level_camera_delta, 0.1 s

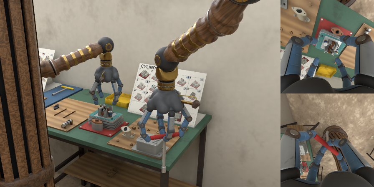R 87 569 1045, 0 100 0, -96 0 -28, 103, tips 0 -61 178, 14 0 178, 0 61 178, -13 0 178. L -170 647 1589, 0 100 3, -78 2 -63, 105, tips 0 69 179, 57 0 179, 0 -56 179, -57 0 179. Base. Camera 807, 0 36 93, 100 0 0

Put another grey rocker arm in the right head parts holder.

R500499500500500500485t501530491i466500474m503459486r533500476 L483495519499479500480t500488500i492500500m500508500r508500500 B500500500
